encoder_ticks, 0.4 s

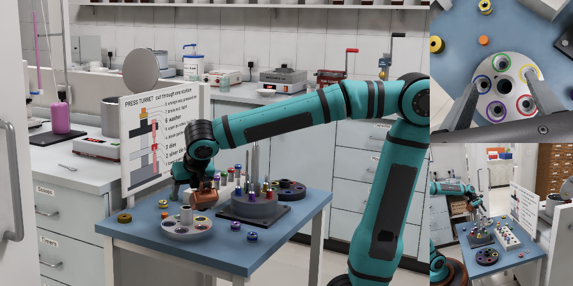R joints -42 -16 123 -34 63 -101, 483 228 919, 49 -23 -84, -41 -91 1, 64. Camera -548 1196 1442, 67 -70 -26, -72 -69 1
1573,1865,3447,1663,2766,897,64

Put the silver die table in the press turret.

1573,1867,3458,1660,2751,905,64
